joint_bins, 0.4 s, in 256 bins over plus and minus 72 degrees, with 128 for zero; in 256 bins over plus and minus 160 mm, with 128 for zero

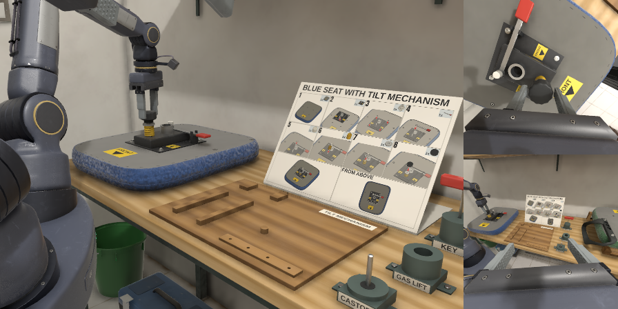R joints 28 -22 -22 100 44 95 79, 283 -345 416, 62 67 -41, 75 -66 5, 110. L joints 46 8 3 93 -17 66 -73, 317 526 168, 0 0 -100, -58 -82 0, 55. Torso joints 428. Base. Camera 248 -724 391, 24 93 -28, 97 -25 0

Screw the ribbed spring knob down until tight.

128 128 128 128 128 128 128 255 121 128 120 128 130 128 212 128 128 128 128 128
